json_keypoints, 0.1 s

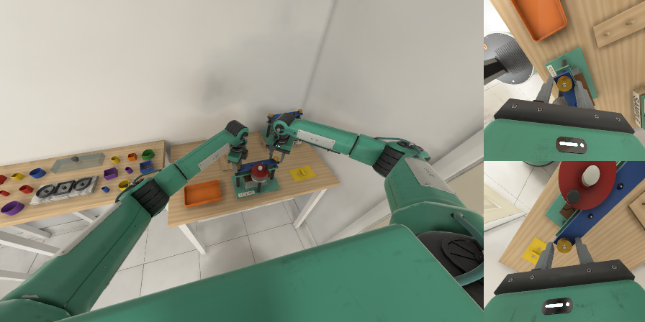R 621 -317 987, 0 0 -100, 61 79 0, 44. L 616 -118 988, 0 1 -100, 83 -56 0, 44. Base. Camera 133 -21 1586, 64 -16 -75, -24 -97 0
{"right": {"points": [620.7, -316.8, 1106.8, 601.2, -342.3, 986.9, 640.4, -291.9, 986.8]}, "left": {"points": [615.8, -118.7, 1107.5, 642.9, -136.1, 987.5, 589.9, -100.1, 987.5]}, "base": [0.0, 0.0, 0.000]}

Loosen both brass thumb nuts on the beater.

{"right": {"points": [622.1, -315.7, 1106.5, 592.2, -329.6, 986.8, 650.6, -304.0, 986.2]}, "left": {"points": [616.3, -118.4, 1107.3, 631.6, -146.4, 987.3, 602.3, -89.5, 987.3]}, "base": [0.1, 0.0, 0.001]}
